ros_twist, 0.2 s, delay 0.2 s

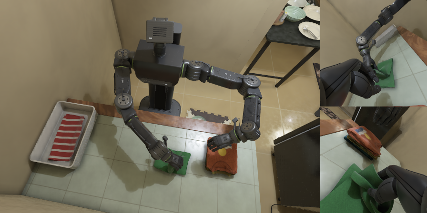R 567 195 924, 0 0 -100, 15 99 0, 2, tips 14 37 102, 18 53 104, 4 51 106, -11 48 102, -23 48 92. L 463 355 1021, 10 -25 -96, -40 88 -27, 6, tips 12 -30 104, 18 -48 105, 3 -49 105, -11 -49 102, -23 -51 92. Base. Camera 760 122 1909, -46 -7 -89, -18 98 2

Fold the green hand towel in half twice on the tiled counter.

right_twist: {linear: {x: -0.012, y: 0.016, z: -0.029}, angular: {x: -0.07, y: 0.01, z: 0.03}}
right_gripper: {position: 0.000}
right_thumb: {thumb_x: 0.000, thumb_y: 0.000, thumb_z: 0.000}
right_index: {index_x: 0.000, index_y: 0.000, index_z: 0.000}
right_middle: {middle_x: 0.000, middle_y: 0.000, middle_z: 0.000}
right_ring: {ring_x: 0.000, ring_y: 0.000, ring_z: 0.000}
right_little: {little_x: 0.000, little_y: 0.000, little_z: 0.000}
left_twist: {linear: {x: 0.000, y: 0.000, z: 0.000}, angular: {x: 0.00, y: 0.00, z: 0.00}}
left_gripper: {position: 0.006}
left_thumb: {thumb_x: 0.000, thumb_y: 0.000, thumb_z: 0.000}
left_index: {index_x: 0.000, index_y: 0.000, index_z: 0.000}
left_middle: {middle_x: 0.000, middle_y: 0.000, middle_z: 0.000}
left_ring: {ring_x: 0.000, ring_y: 0.000, ring_z: 0.000}
left_little: {little_x: 0.000, little_y: 0.000, little_z: 0.000}
cmd_vel: {linear: {x: 0.000, y: 0.000}, angular: {z: 0.00}}
